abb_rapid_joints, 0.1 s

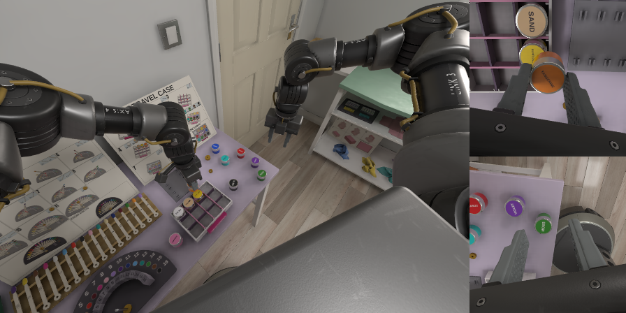R joints 108 50 -118 112 -72 5 17, 476 -363 183, 0 0 -100, -74 -68 0, 46. L joints 99 -9 -123 86 -56 11 -71, 485 -25 104, 0 0 -100, 98 21 0, 37. Torso joints 765. Base. Camera 119 -31 674, 57 -25 -78, -41 -91 0
T_ROB_R: MoveAbsJ [107.5,50.0,-118.2,111.9,-72.3,4.9,17.4], vmax, fine, tool0;
T_ROB_R: g_MoveTo 46.1;
T_ROB_L: MoveAbsJ [98.9,-9.5,-123.3,86.1,-56.0,11.2,-71.3], vmax, fine, tool0;
T_ROB_L: g_MoveTo 37.0;
Set_torso [764.9];
Set_base [0.0,0.0,0.0];

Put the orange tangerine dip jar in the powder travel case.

T_ROB_R: MoveAbsJ [107.3,49.9,-118.2,111.8,-72.1,4.7,17.4], vmax, fine, tool0;
T_ROB_L: MoveAbsJ [96.0,-13.9,-122.2,79.0,-57.8,11.7,-95.7], vmax, fine, tool0;
T_ROB_L: g_MoveTo 27.6;
Set_torso [767.0];
